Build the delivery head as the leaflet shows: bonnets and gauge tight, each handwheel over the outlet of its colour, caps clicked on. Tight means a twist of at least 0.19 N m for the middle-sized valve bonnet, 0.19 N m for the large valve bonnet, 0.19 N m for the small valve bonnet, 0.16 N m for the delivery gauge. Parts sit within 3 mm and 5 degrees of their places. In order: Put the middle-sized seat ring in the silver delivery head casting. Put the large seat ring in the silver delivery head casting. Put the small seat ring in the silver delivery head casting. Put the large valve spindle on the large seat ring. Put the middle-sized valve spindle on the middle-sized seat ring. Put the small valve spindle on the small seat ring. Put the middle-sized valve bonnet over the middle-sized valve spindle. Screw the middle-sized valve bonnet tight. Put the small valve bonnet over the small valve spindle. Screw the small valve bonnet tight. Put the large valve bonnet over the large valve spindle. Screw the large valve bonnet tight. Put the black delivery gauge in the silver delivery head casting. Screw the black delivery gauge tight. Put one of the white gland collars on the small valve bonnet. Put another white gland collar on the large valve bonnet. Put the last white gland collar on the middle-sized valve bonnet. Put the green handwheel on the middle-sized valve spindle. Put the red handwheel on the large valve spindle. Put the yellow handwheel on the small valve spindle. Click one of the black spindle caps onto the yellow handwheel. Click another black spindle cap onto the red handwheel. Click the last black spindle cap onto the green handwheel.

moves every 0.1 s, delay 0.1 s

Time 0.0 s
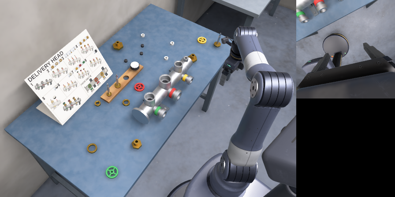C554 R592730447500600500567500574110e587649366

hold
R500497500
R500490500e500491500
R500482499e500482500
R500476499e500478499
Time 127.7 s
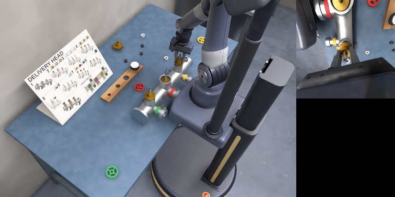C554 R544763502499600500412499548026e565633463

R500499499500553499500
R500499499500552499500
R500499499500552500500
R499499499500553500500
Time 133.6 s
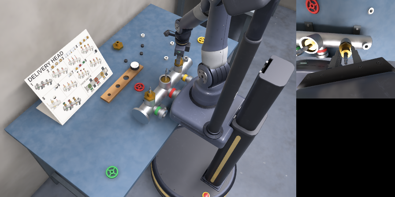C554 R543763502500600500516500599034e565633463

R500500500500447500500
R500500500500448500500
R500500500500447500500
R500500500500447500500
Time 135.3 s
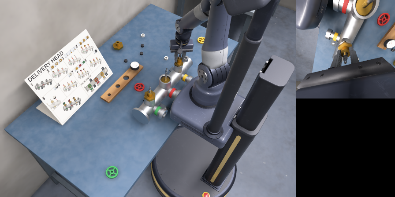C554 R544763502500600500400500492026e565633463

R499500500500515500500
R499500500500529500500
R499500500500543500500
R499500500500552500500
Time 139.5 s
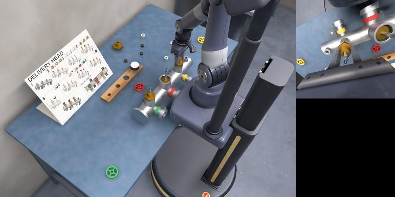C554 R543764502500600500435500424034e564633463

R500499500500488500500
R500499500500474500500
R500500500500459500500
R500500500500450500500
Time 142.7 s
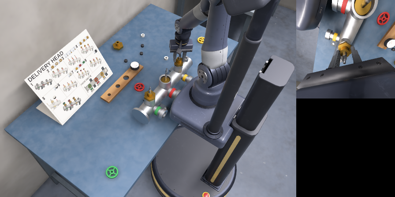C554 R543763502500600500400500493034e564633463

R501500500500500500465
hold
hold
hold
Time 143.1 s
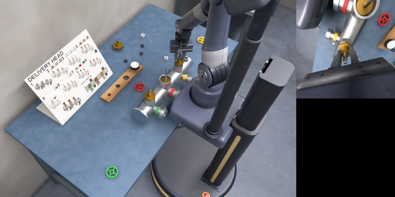C554 R544764502500600500400500492026e564633463

hold
R499500500500505500500
R499500500500513500500
R499500500500526500500
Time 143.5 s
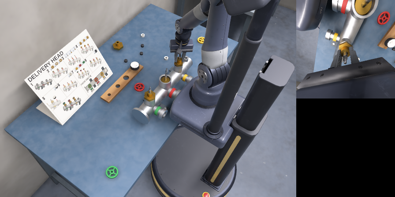C554 R544764502500600500400500497026e564633463

R499500500501542500500
R499500500501551500500
R499500500501553500500
R499500500501554500500
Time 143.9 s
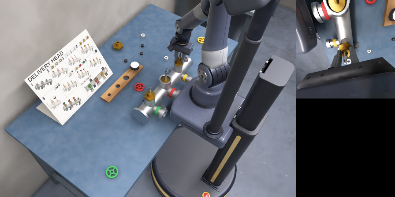C554 R544764502500600500417500556026e564633463

R499500500501554500500
R498500500501553500500
R498500500501554500500
R498500500500553500500
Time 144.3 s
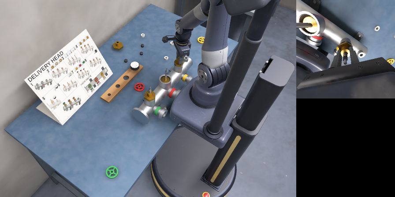C554 R544764502500600500482500598026e564633463

R498500500501553500500
R498500500501553500500
R498500501501553500500
R498500501501554500500
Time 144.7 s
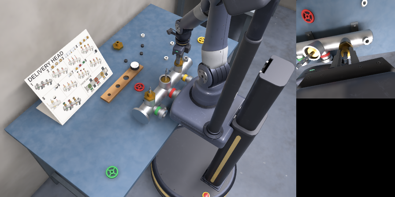C554 R544764502500600500557500582025e564633463

R499500501501553500500
R499500501501554500500
R499500501501553500500
R499500501501553499500
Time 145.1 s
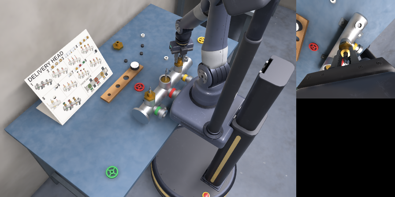C554 R544764502500600500599500517025e564633463

R499500501501554499500
R499499501501554499500
R499499501501554499500
R499499501501554499500
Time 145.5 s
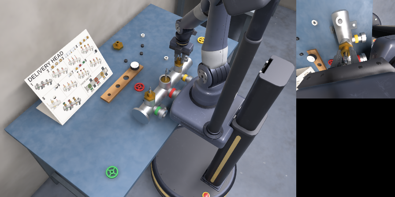C554 R543764502500600500581500441026e564633463

R499499501501553499500
R499499501501553499500
R499499501501553499500
R499499500500553500500
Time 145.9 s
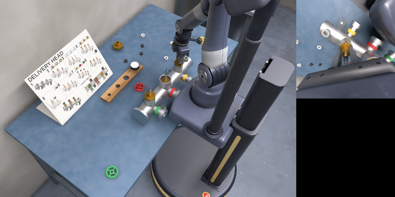C554 R543764502500600500515500401026e564633463

R499499500500553500500
R499499500501547500500
R499499500501536500500
R499499500500522500500
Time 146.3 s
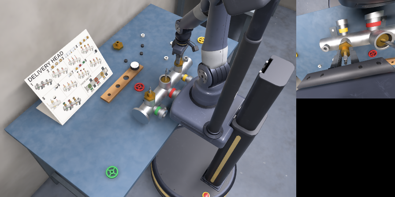C554 R543764502500600500446500416025e564633463

R499499500500510500500
hold
hold
R500500500
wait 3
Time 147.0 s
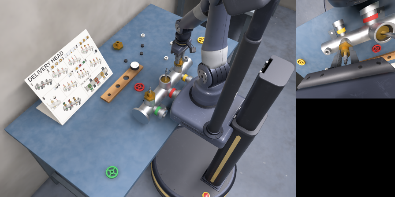C554 R543764502500600500435500424025e564633464

R500500500500500500514
R500500500500500500509
hold
hold
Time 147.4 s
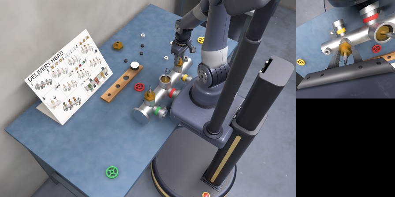C554 R543764502500600500435500424034e564633464

R500500500500499500500
R500499500500493500500
R500499500500484500500
R500499500500469500500
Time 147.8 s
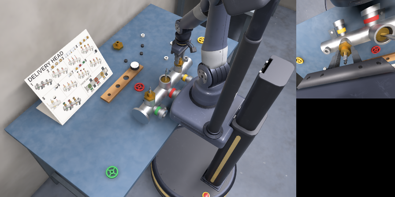C554 R543764502500600500441500419034e564633463

R500500500500455500500
R500500500500449500500
R500500500500448500500
R500500500500447500500
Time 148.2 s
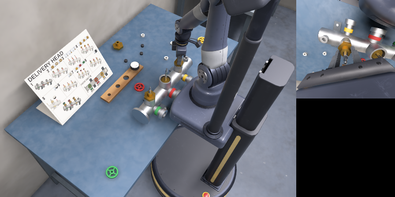C554 R543764502500600500504500400034e564633463

R500500500500447500500
R501500500499447500500
R501499500499447500500
R500499500500447500500
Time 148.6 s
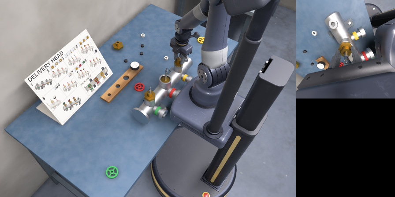C554 R543764502500600500574500433034e564633463

R500500500500447500500
R500500500500447500500
R500500501500447500500
R501500500500446500500
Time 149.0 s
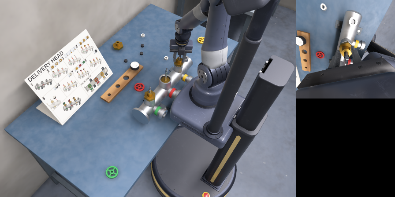C554 R543764502500600501600500506034e564633463

R501500500499448500500
R500500500499457500500
R500500500500468500500
R500500500500483500500
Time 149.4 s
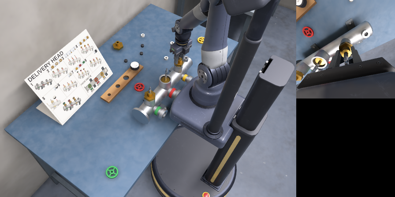C554 R543764502500600500573500569034e564633463

R500499500500494500500
hold
R501500500500500500465
hold
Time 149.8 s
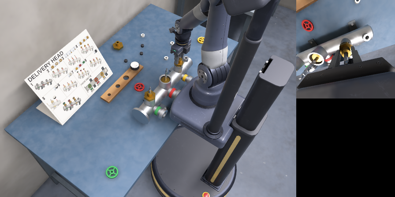C554 R543764502500600500565500576034e564633463

hold
hold
R500500500500501500500
R500500500500507500500
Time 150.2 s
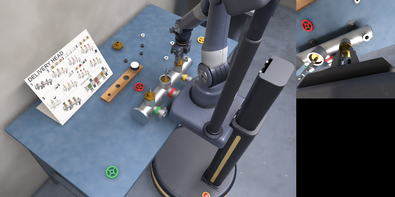C554 R543764502500600500565500576026e564633463

R500500500500516500500
R500500500500529500500
R500500500500541500500
R499500500500547500500
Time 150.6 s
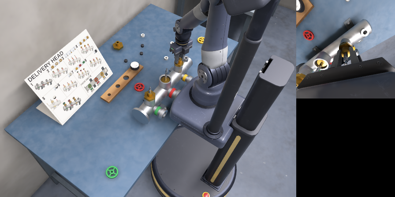C554 R543764502500600500586500551025e564633463

R499500499501549500500
R499500499501549500500
R499500499500549500500
R499500499500548500500
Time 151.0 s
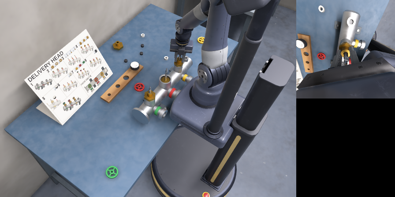C554 R544764502500600500598500481025e564633463

R499500499500549500500
R499500500500548500500
R498500500500548499500
R498500500500549499500
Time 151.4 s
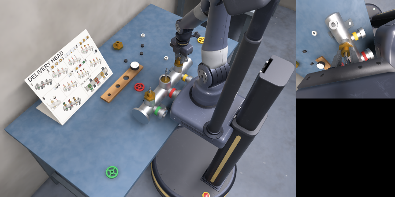C554 R544764502500600500561500421025e564633464

R498500500501549500500
R498500500501548500500
R498500500500547500500
R498500500500536500500
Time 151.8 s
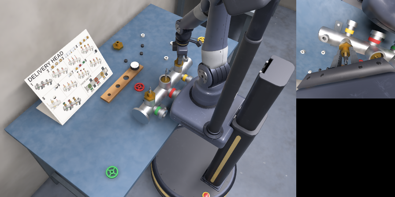C554 R544764502500600500493500400026e564633464

R498500501500524500500
R499500500500513500500
hold
R500500500500502500500
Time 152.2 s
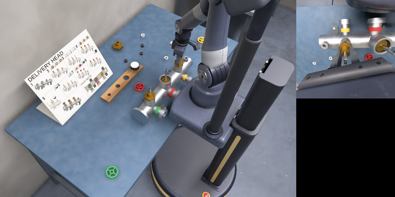C554 R543764502500600500465500406027e564633464

hold
R500500500500502500514
R500500500500502500513
hold
R500499500
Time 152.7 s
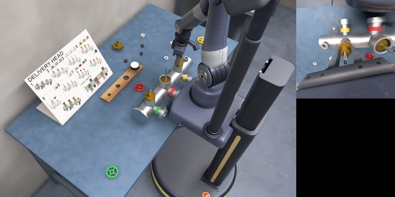C554 R543764502500600500464500407040e564633464

R500498500
R500488500
R500474500
R500461500500499500500
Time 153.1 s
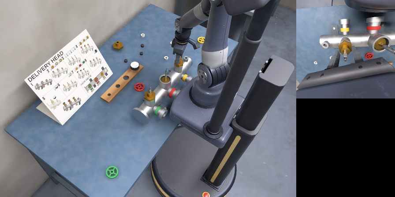C554 R543760502500600500463500407040e565633461

R498456502500498500508
R485467513500493500500
R470485525500487500500
R460500532499482499500
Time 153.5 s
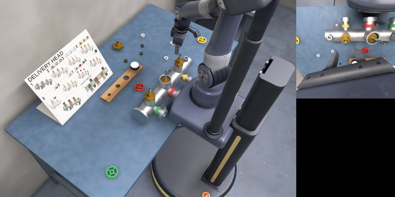C554 R539745505500600501470501404048e572631449

R459509532499479499500
R459514532500477500500
R461516531500477500500
R460517531500475500500
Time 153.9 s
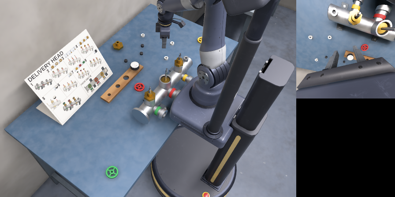C554 R521749519502600500502500400048e560634466

R460518532501474500500
R460518532501473500500
R460518532500472500500
R461517531500472500500
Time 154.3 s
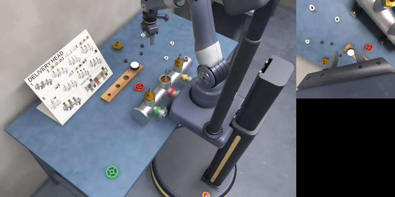C554 R503756533503600501541500409048e545643481

R461517531501472500500
R461517531501472500500
R461517532501473500500
R461517531501475500500
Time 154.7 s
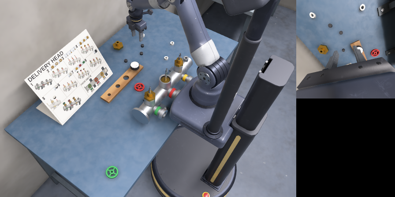C554 R485764546503600502575499433048e532655492

R461518530501476500500
R461519531501476501500
R462520531501478501500
R466521528501481500500
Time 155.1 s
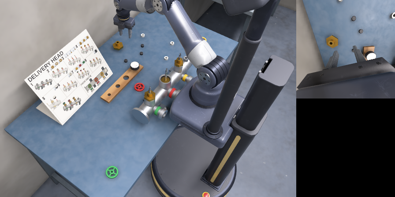C554 R468772560502600504593499464048e521673502

R470522524501484500500
R478522517501489501500
R485522512501493501500
R493518506
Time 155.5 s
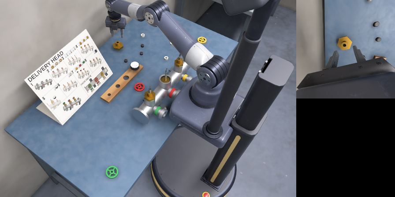C554 R456782568501600505599499485048e512695508

R498514502500499500500
R500507500
hold
hold
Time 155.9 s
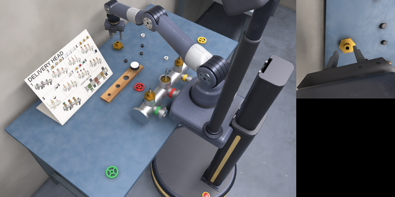C554 R454787570501600505599499487048e511703510

R501499500
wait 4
R501499499
hold
R501498499
hold
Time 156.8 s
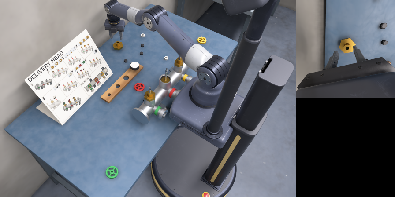C554 R455787570501600505599499487048e511702510

hold
hold
R503509498
R505518496
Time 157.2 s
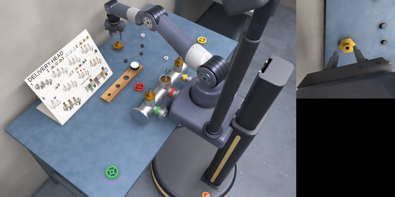C554 R455787570501600505599500487048e511702510

R504520497
R502517499
R501514500
R501510500500500501460
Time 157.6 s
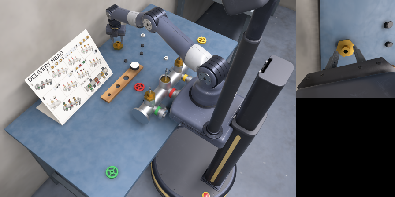C554 R456796569501600505599499487048e510705510

R501504500500500501460
R501500499500500500460
R501499499500500500462
hold
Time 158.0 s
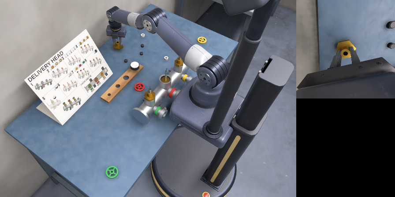C554 R456798569501600505599500487028e510706510

hold
R501497499500499500500
R503486496500495500500
R506473492500489500500
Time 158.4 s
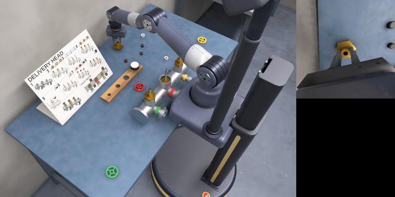C554 R456798568501600505599500488027e510706510

R513463482501479500500
R521461471500470500500
R526463464500463500500
R528468463499459500500
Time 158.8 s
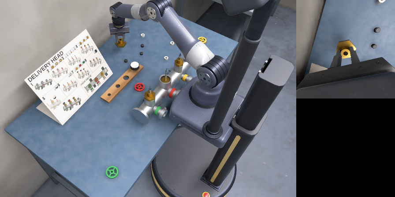C554 R462783559499600506597500524027e514686506

R529471461499455499500
R528473461500454499500
R527474461500453500500
R527474463499453500500
